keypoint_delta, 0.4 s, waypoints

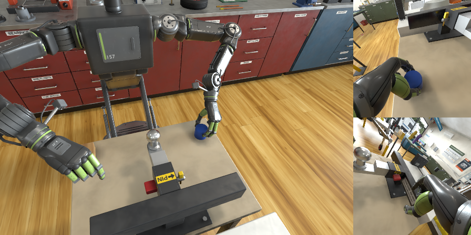R -208 496 272, 29 95 -12, 88 -31 -35, 32, tips 15 14 124, 15 80 125, 6 43 74, -10 40 66, -21 39 59. L 143 649 582, -38 90 -23, -51 0 86, 48, tips 16 -13 124, 23 -76 125, 5 -78 125, -10 -40 61, -21 -40 55. Base. Camera 1427, 3 70 71, 100 -5 0

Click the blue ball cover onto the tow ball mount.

R500500500500500500500500500t500500500i500500500m500500501r500500500l500499500 L498478499508499488493499513t505451482i498526493m500526491r500499497l500499498 B500500500
